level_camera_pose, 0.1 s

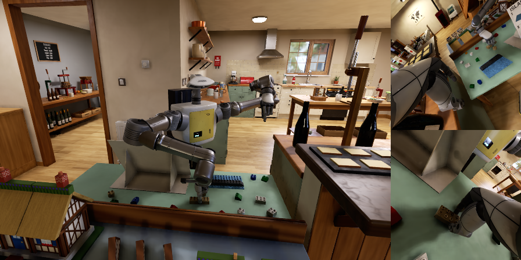R 25 615 829, 0 100 1, 4 -1 100, 13, tips 15 29 134, 17 70 135, 7 47 77, -11 43 69. L 414 298 1177, 0 100 0, 13 0 99, 34, tips 13 -16 134, 16 -85 135, 7 -47 80, -11 -44 71. Base. Camera 637, 0 30 95, 100 0 0
R506654457500600501504499600013t500500500i500500500m500500500r500500500 L604574544500600500513500599034t500500500i500500500m500500500r500500500 B500500500

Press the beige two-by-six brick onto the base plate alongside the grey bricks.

R506654457500600501504499600001t505542481i508459479m500500497r500500497 Lr500500499
